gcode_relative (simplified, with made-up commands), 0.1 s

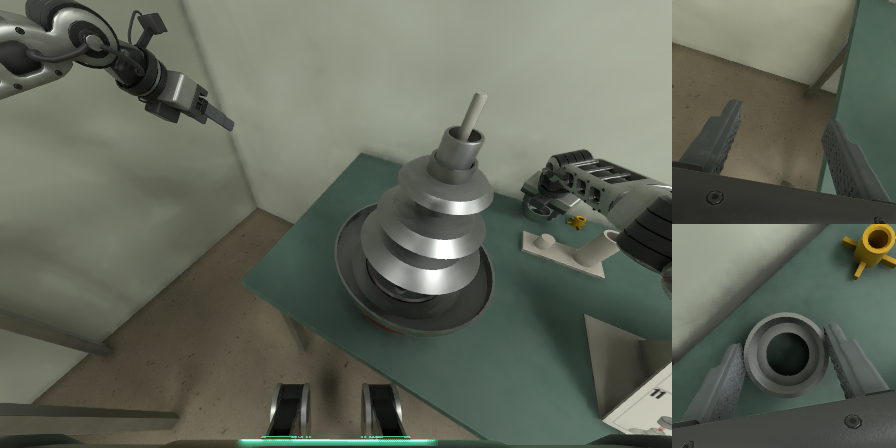R 585 -593 28, 25 -43 -87, -86 -51 0, 62. L 590 256 282, 59 -27 -76, -42 -91 0, 64. Base. Head 0 49. Camera 118 0 490, 66 0 -75, 0 -100 0

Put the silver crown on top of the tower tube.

T1 G91 G1 X0.0 Y0.0 Z0.0 A0.0 B0.0 C0.0 S57.9
